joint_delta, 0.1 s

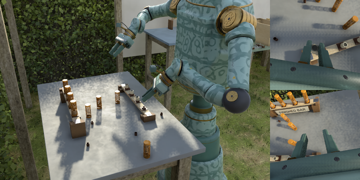R joints 38 75 -55 140 44 -68 -99, 429 -259 222, 74 18 -65, 22 -97 -2, 38. L joints 28 42 -67 134 30 -87 -100, 371 97 114, 63 -29 -72, -41 -91 0, 17. Torso joints 434. Base. Camera 740 1080 661, -28 -86 -44, -95 31 0

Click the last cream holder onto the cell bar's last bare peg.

L502464466467472536468483 B500500500
